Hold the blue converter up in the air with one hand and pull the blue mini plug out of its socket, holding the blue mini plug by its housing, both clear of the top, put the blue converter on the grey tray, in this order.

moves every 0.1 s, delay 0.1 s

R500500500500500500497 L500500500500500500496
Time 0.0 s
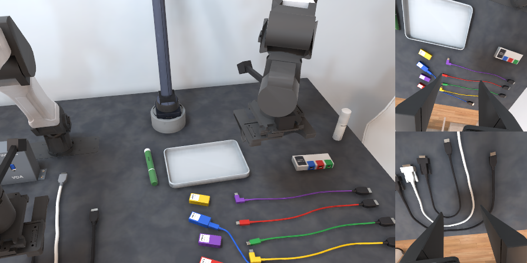C540 R420626332500600502599500517075 L531614380500600501599500517075

R505500502499498499500 L500500499499502501500
R514501504497495498493 L499501496497505502487
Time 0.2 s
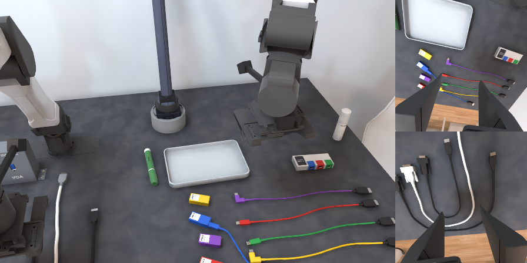C540 R420626332500600502598499517072 L531614380500600501599500517071

R525502508495491496500 L498501493495511504500
R538503512493486494493 L498502490492515506491
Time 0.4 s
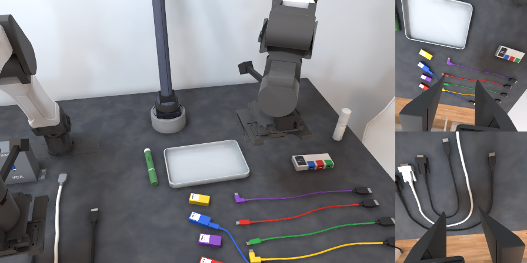C540 R423626332501600500598499520065 L531614379499600499599501513062

R547504515491483493500 L497502489491519508500
R551504516490482492493 L497502488490520509492
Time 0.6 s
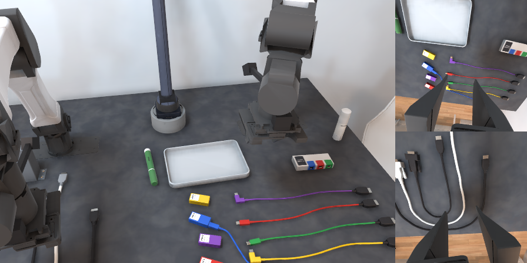C540 R430627334505600497596496528058 L530615378495600495600505504053

R552504517490482492500 L497502487490520509500
R552504517490481492493 L497501487489520509491
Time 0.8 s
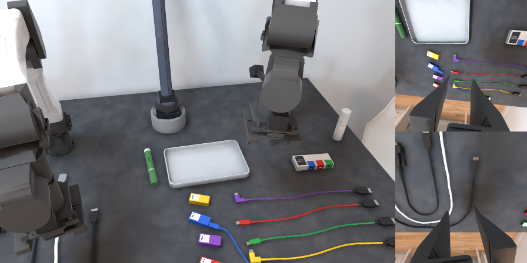C540 R439628337510599491592494539051 L530615376489599491599511491045

R552505517490481492500 L497501487489521509500
R552505517490481492500 L497501487489521509500
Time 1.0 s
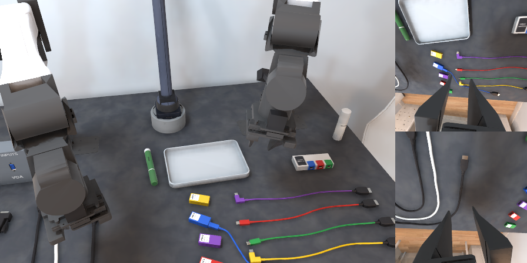C540 R447629340516598487587492549044 L529615373482597486597515479036

R552506517490481492500 L497501487490521509500
R552506517490481492500 L497502487490520508500
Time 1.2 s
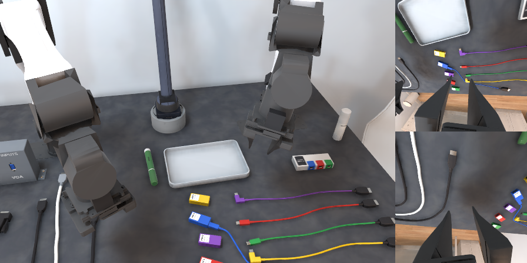C540 R456630343522596484581491558044 L529615371475595483592518466036

R553506517490481492500 L497501488489520509500
R552506518490481492500 L497501488489520509500
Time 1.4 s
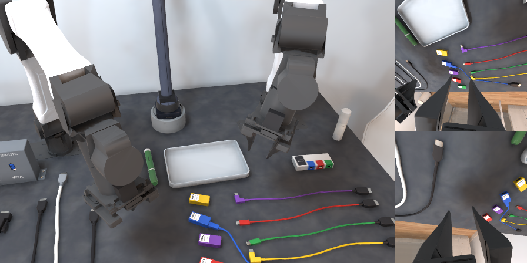C540 R465631345528594481574491567044 L528616369468593481587520454036

R552507518490481491500 L497501488489521509500
R552509518490481491500 L496501488489521509500
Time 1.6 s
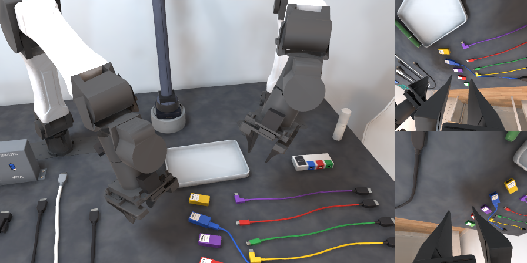C540 R474632348535591479566492575044 L528616367461590480580522443036

R552511517489481491500 L496501488489521509500
R550515516490481492500 L496501488490520509500
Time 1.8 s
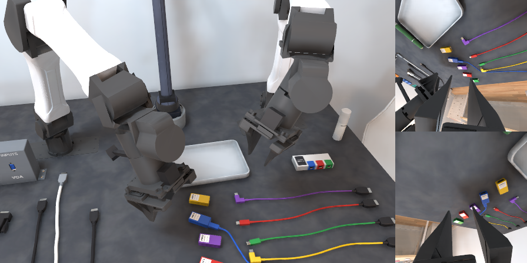C540 R483634351542588477557494582044 L527616365454586479570521432036

R543519515491483493500 L497502489491518507500
R531522512493486495500 L498503491493515506500
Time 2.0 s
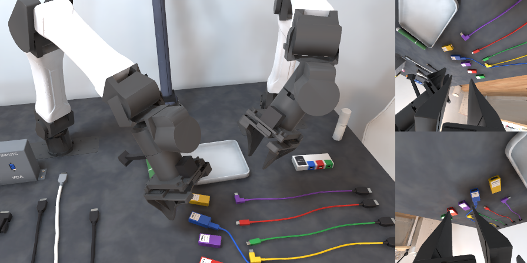C540 R492635353549584477547497588044 L526616363447583480561520423036

R518519509496490497500 L498502494495510504500
L499501496
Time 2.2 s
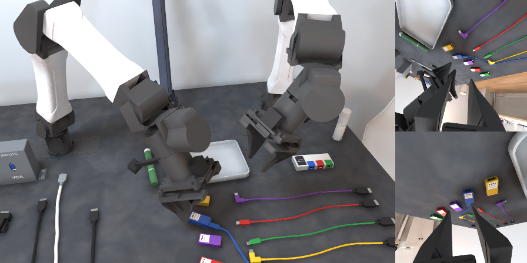C540 R497639355553581477540499592044 L526617362443580482553519418036

hold
hold
